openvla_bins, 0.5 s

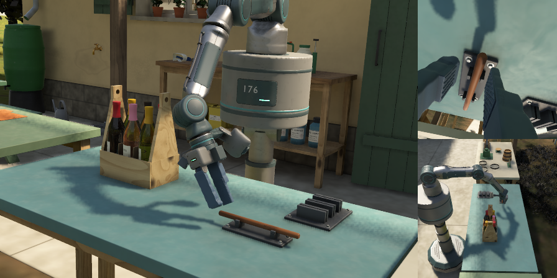R 43 157 1292, 38 92 -7, 57 -17 80, 36. Base. Camera 514, 4 -97 -23

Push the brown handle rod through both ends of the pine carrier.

133 155 125 128 128 128 103 128 128 128
